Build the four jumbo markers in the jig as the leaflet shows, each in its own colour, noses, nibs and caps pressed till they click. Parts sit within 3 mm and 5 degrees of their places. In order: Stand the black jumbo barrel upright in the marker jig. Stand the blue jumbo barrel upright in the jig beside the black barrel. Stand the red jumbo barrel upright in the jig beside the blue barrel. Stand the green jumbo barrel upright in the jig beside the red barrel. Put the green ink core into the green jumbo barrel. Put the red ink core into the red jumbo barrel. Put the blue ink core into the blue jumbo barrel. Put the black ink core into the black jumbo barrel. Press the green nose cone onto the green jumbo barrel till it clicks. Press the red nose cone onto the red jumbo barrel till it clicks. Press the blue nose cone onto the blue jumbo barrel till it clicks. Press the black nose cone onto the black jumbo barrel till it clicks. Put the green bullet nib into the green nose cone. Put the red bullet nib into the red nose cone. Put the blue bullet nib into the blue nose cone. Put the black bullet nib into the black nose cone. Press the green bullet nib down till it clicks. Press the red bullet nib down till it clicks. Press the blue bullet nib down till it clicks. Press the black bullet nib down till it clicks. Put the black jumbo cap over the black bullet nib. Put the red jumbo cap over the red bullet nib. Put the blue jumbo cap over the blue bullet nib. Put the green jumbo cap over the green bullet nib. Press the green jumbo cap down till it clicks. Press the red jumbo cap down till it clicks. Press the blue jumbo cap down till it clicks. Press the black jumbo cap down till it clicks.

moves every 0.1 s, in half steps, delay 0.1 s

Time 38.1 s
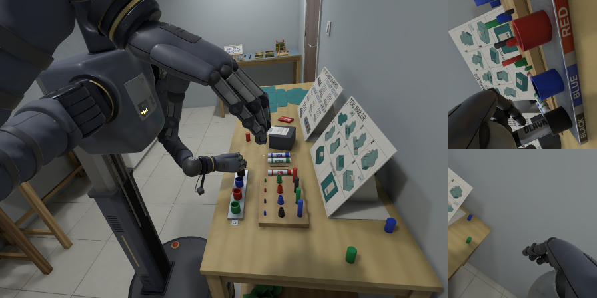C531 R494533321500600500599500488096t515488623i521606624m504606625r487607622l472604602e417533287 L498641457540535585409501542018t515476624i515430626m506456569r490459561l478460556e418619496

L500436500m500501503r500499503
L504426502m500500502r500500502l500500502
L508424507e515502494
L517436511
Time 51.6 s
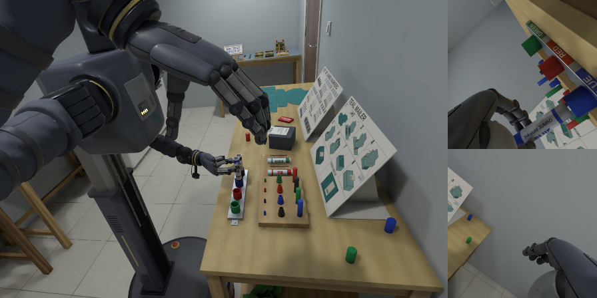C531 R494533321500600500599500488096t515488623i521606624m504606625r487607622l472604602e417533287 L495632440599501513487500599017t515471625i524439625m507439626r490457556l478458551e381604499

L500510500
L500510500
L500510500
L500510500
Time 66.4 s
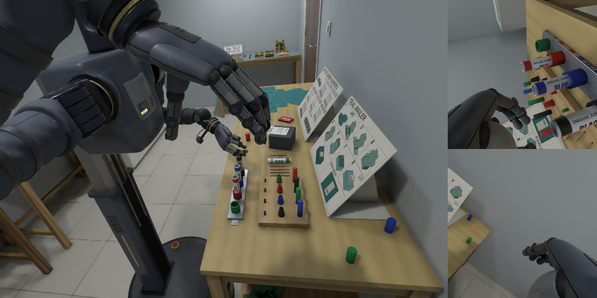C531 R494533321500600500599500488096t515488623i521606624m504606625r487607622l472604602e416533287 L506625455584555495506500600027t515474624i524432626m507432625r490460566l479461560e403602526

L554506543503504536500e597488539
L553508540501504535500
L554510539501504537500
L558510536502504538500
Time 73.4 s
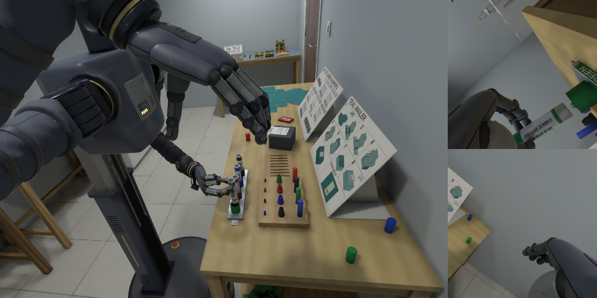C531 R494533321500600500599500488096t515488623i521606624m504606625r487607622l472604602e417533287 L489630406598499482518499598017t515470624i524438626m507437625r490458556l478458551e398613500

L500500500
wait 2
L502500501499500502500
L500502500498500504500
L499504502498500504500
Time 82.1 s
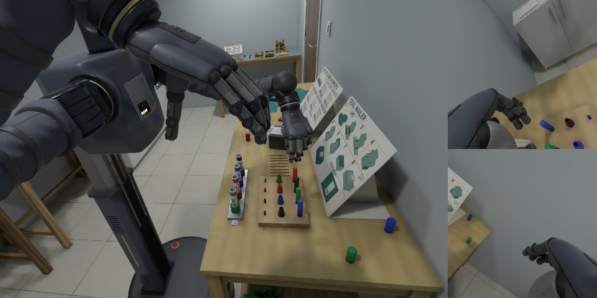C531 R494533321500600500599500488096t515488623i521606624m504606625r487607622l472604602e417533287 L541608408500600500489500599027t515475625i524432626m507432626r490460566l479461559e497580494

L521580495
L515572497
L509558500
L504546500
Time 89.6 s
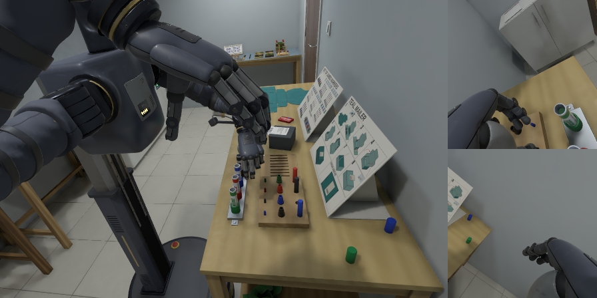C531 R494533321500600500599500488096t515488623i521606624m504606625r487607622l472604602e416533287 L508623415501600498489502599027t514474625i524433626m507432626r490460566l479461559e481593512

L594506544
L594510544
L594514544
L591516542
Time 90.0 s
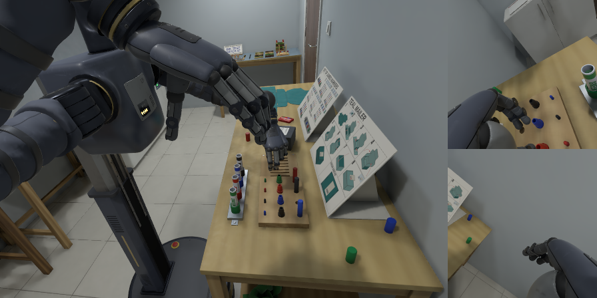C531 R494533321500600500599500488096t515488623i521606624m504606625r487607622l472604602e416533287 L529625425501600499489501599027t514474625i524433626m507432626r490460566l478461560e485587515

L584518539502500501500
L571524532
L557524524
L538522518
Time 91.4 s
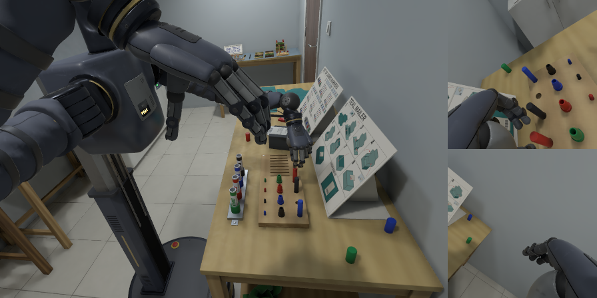C531 R494533321500600500599500488096t515488623i521606624m504606625r487607622l472604602e417533287 L551634436500600500489500599027t514474625i524433626m507432626r490460566l478461560e490585509

L500530500t501494500i500506500m500505500
L500526500t501493500i500507500m500506500
L500518500
Lt500494500i500507500m500506500
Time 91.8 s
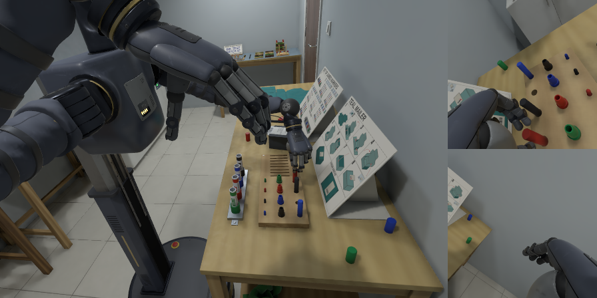C531 R494533321500600500599500488096t515488623i521606624m504606625r487607622l472604602e417533287 L551639436500600500489500599023t515472625i524435626m507434626r490460566l478461560e489587507

Lt500495500i500507500m500506500
Lt500495500i500507500m500506500
Lt500497499i500503499m499502499
Lt500492497i499503498m499503498r500500499l500500499
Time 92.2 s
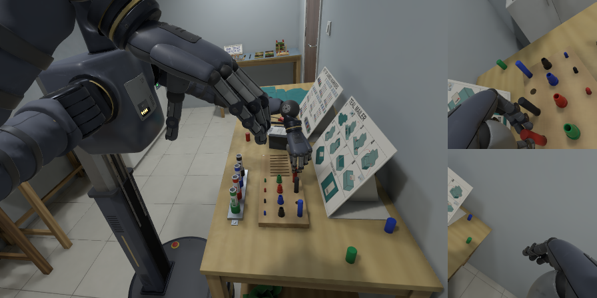C531 R494533321500600500599500488096t515488623i521606624m504606625r487607622l472604602e417533287 L551640436500600500489500599011t515467625i524443627m507440626r490460566l478461560e489587507

Lt501487495i499504497m499504497r500500497l501500497
Lt501486495i499505497m500505497
L500488500i499506498m500506497r500500497
L500474500r500500497l501500497
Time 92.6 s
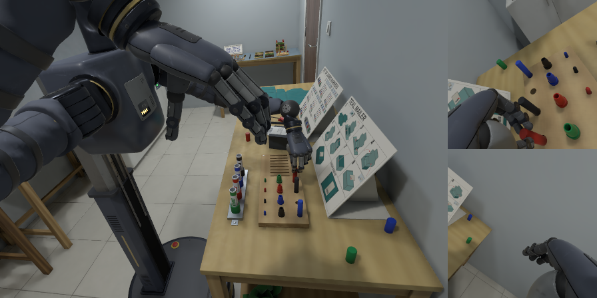C531 R494533321500600500599500488096t515488623i521606624m504606625r487607622l472604602e417533287 L551640436500600500489500599008t515465624i524443625m506440625r490460564l479461558e489587507

L498456499t501489497
L489440499
L467428493r500500497l500500498
L444428490498500499500
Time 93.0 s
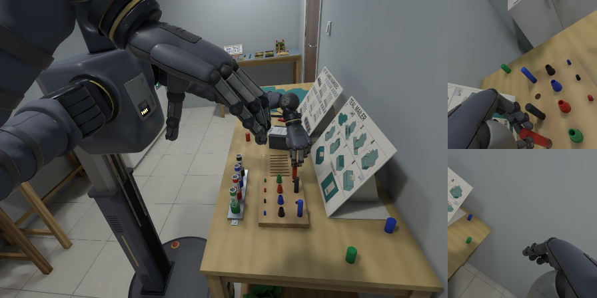C531 R494533321500600500599500488096t515488623i521606624m504606625r487607622l472604602e417533287 L550631435500600500489500599008t515465624i524444626m506440625r490460561l479461555e489585510

L423438487
L410450485r500499498l500499498
L407458483500500500500
L403466481498500499500
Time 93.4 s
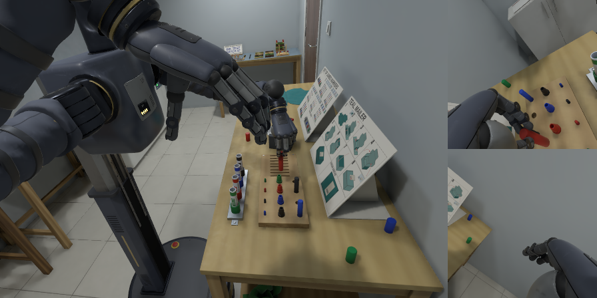C531 R494533321500600500599500488096t515488623i521606624m504606625r487607622l472604602e417533287 L534617432501600499489501599008t515465624i524444626m506440625r490460558l479460553e486584518

L401472481r499499499l500499499
L400478482
L405484482500500500500
L411490484r500498499l500499499
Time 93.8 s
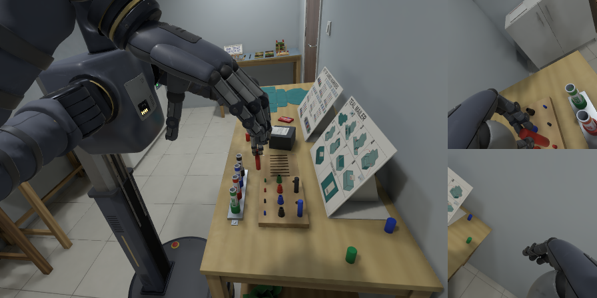C531 R494533321500600500599500488096t515488623i521606624m504606625r487607622l472604602e417533287 L512611428502600498489502599008t515465624i524444626m506440625r490459557l478459551e481585523

L425498487
L442504489
L465508493
L484510496
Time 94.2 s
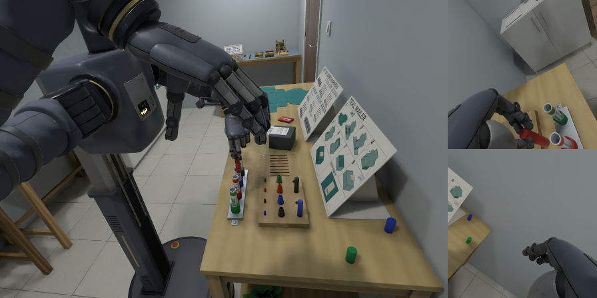C531 R494533321500600500599500488096t515488623i521606624m504606625r487607622l472604602e417533287 L496610425503600499489502599008t515465624i524444626m506440625r490457556l478458551e478588523

L494506499
hold
L500500500498500499500
hold
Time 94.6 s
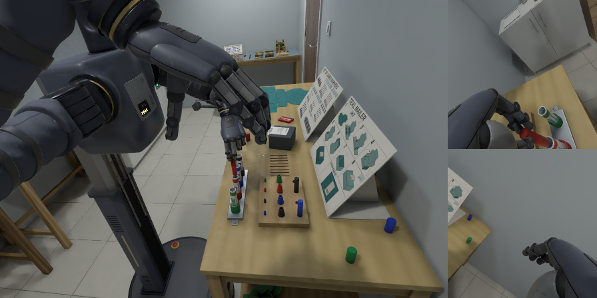C531 R494533321500600500599500488096t515488623i521606624m504606625r487607622l472604602e417533287 L493611424502600499489502599008t515465624i524444626m506440625r490457556l478458551e477589523

hold
L500502500501500503500
L499504497503500504500
L499506497
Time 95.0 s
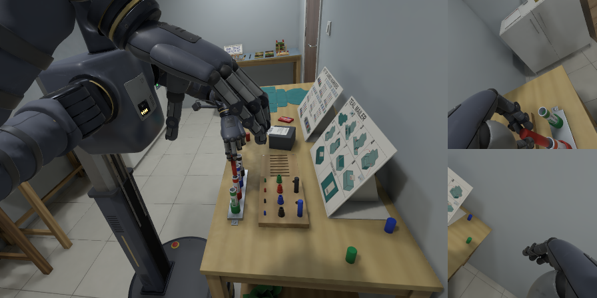C531 R494533321500600500599500488096t515488623i521606624m504606625r487607622l472604602e417533287 L493611424502600498489502599008t515465624i524444626m506440625r490457556l478458551e477589523

L501510498
L500514500
L499518502
L499526502i498507498
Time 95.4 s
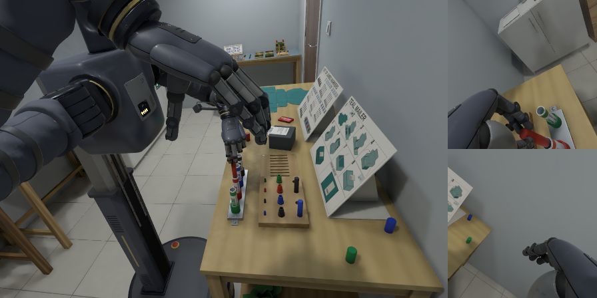C531 R494533321500600500599500488096t515488623i521606624m504606625r487607622l472604602e417533287 L493614424501600499489501599008t515465624i524444626m506440625r490457556l478458551e477590523

L500532500
L500540500
L500546500t501490497i498506498m500506498
L500546500t501492497i499505498m500505498
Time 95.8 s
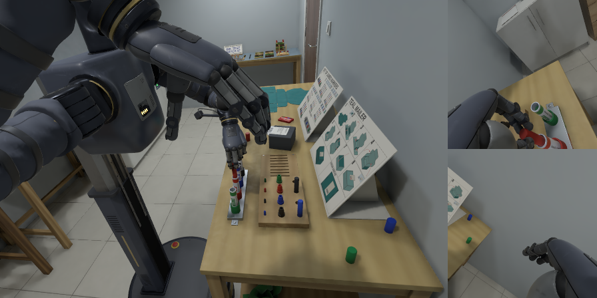C531 R494533321500600500599500488096t515488623i521606624m504606625r487607622l472604602e417533287 L493621424501600499489501599008t515465624i524444626m506440625r490457556l478458551e474592523

L500540500t501494499i499504499m500504499
L500528500t500498500i500501500m500501500
L500516500t500501500i500499500m500499500
L500508500t500501500i500498500m500498500
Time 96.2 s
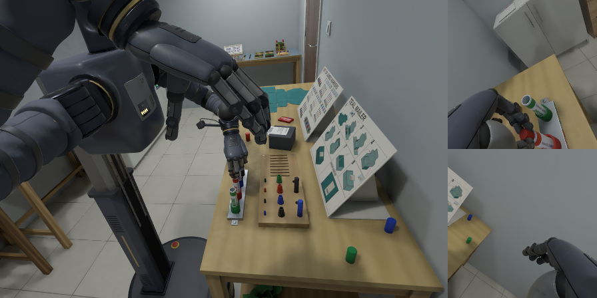C531 R494533321500600500599500488096t515488623i521606624m504606625r487607622l472604602e417533287 L493629424501600499489501599009t515466625i524444626m506440626r490457556l478458551e471594524

Lt500503499i500496499m500496499
Lt500504500i500495500m500495500
Lm500496500
Lt500501500i500495500m500499500r500502504l500502504
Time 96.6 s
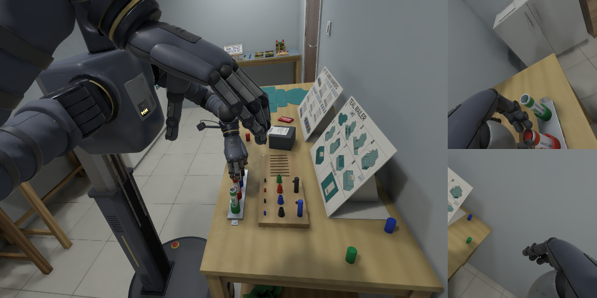C531 R494533321500600500599500488096t515488623i521606624m504606625r487607622l472604602e417533287 L493631424501600499489501599016t515469624i524440625m506436625r490457556l478458551e470594524

L500494500i500497500m500501500r500501504l500501503
L500484500r500502507l501502506
L507474495m500501500l501501502
L524468486r500500504l501502503
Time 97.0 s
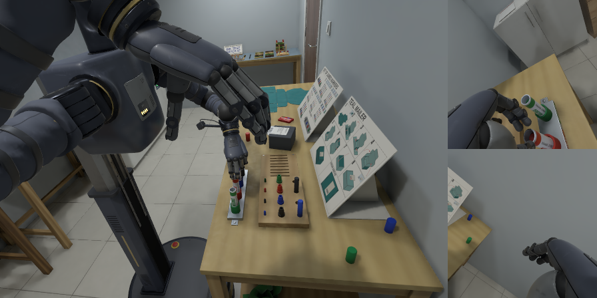C531 R494533321500600500599500488096t515488623i521606624m504606625r487607622l472604602e417533287 L493629424501600499489501599020t515470624i524436626m506435625r490459560l478460554e471594524

L545472472t500504500i500497500m500496500r500500502l501501503
L570482456r500500502
L587490445m500497500
L593498441r500500502
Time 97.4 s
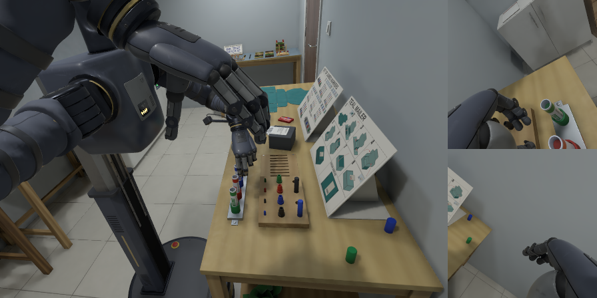C531 R494533321500600500599500488096t515488623i521606624m504606625r487607622l472604602e417533287 L503623418501600499489501599024t515473624i524434626m506433625r490459564l479462558e479593516

L593504441500500500500l500499501
L592510443
L590516444500500500500
L586520447
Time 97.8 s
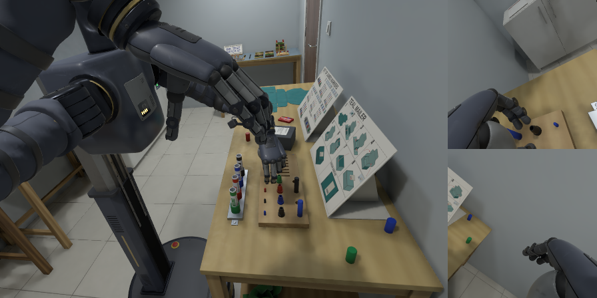C531 R494533321500600500599500488096t515488623i521606624m504606625r487607622l472604602e417533287 L524624405500600499489501599027t515474624i524433626m506432625r490459566l479461559e489590499

L577524451
L561528463
L543528476
L526522487
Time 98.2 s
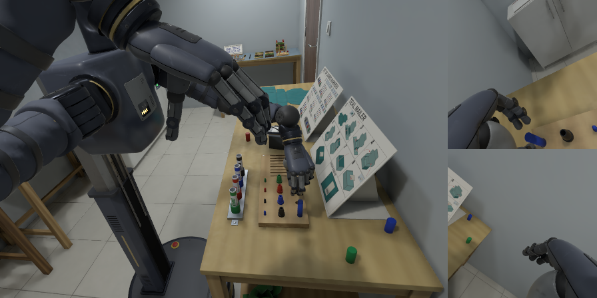C531 R494533320500600500599500488096t515488623i521606624m504606625r487607622l472604602e417533287 L541629395499600500489500599027t515474624i524433626m506432625r490459566l479461560e495586483

L510516494
hold
hold
hold
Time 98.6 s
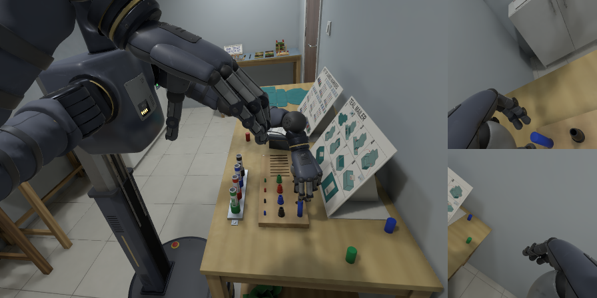C531 R494533321500600500599500488096t515488623i521606624m504606625r487607622l472604602e417533287 L544633393500600499489501599027t515474624i524433626m506432625r490459566l479461560e495586479

L499500502502500501500
hold
L500500500
hold
hold
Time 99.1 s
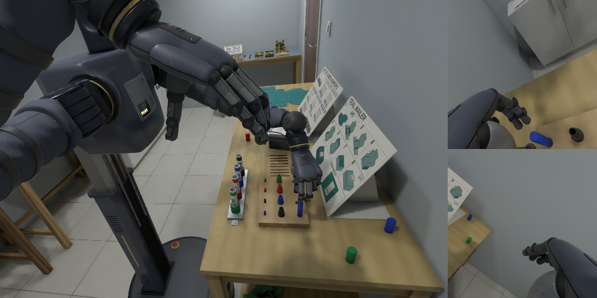C531 R494533321500600500599500488096t515488623i521606624m504606625r487607622l472604602e417533287 L544633393500600500489500599027t515474624i524433626m506432625r490459566l479461560e495586478

L500506500
L500516500
L500526500
L500532500t500496500i500506500m500505500
L500526500t500495500
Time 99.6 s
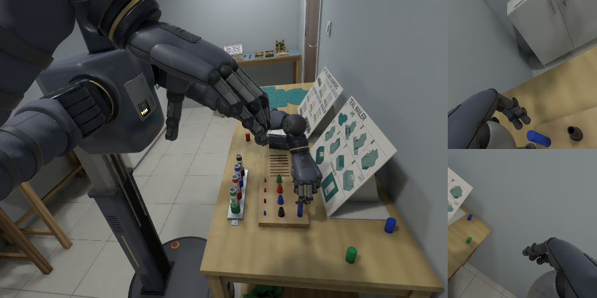C531 R494533321500600500599500488096t515488623i521606624m504606625r487607622l472604602e417533287 L544635393500600500489500599027t515474624i524433626m506432625r490459566l479461560e494587478

L500516500i500507500m500505500
L500508500t500496500i500507500m500506500
Lt500496500i500507500m500505500
Lt500496500i500507500m500506500
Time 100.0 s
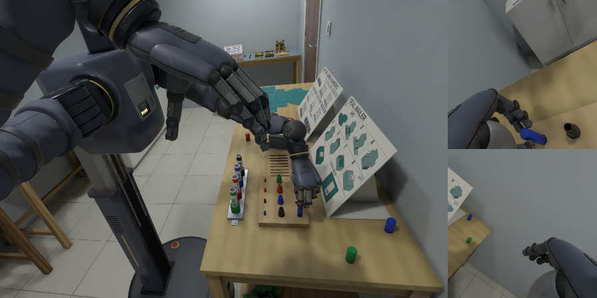C531 R494533321500600500599500488096t515488623i521606624m504606625r487607622l472604602e417533287 L544641393500600500489500599015t515469624i524440626m506438626r490459566l479461560e493588477

Lt500501500i499507499m500503500
Lt501496499i499503499m500502499r500501499
Lt501490497i499503498m500503498r500500497l500500498
L500498500
